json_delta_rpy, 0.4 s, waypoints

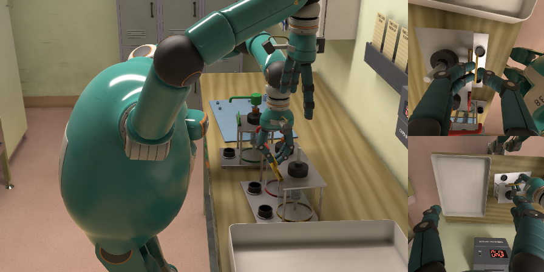R 342 -352 450, 0 0 -100, 0 100 0, 126, tips 0 -75 146, 12 74 147, -12 74 147. L 357 -147 198, -1 -1 -100, -100 -2 1, 0, tips 0 9 145, 12 -8 146, -12 -8 146. Base. Camera 1 -1374 868, 12 89 -43, 99 -13 0

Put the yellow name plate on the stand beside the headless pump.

{"right": {"position": {"x": 0.3, "y": -0.1, "z": 0.3}, "rotation": {"roll": 0.1, "pitch": 0.0, "yaw": 0.0}}, "left": {"position": {"x": 8.6, "y": -3.7, "z": -0.9}, "rotation": {"roll": 5.1, "pitch": -2.2, "yaw": -0.1}, "thumb": {"thumb_x": 0.0, "thumb_y": -5.8, "thumb_z": -2.3}, "index": {"index_x": 0.0, "index_y": 5.0, "index_z": -2.0}, "middle": {"middle_x": 0.0, "middle_y": 4.2, "middle_z": -1.8}}, "base": {"forward": 0.0, "left": -0.4, "turn_left": 0.0}}
